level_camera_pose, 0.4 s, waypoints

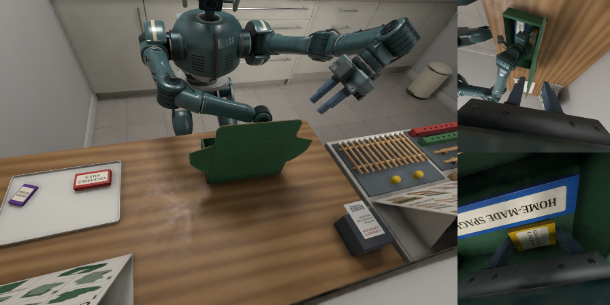R 174 686 505, 7 96 -26, 98 -1 21, 83. L 282 358 482, -53 84 -10, 22 2 -98, 35. Base. Camera 712, 8 77 63, 99 -10 0
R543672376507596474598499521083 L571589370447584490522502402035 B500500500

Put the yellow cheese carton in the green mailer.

R543673376507596474598498520074 L571590370448585489523502403035 B499500500
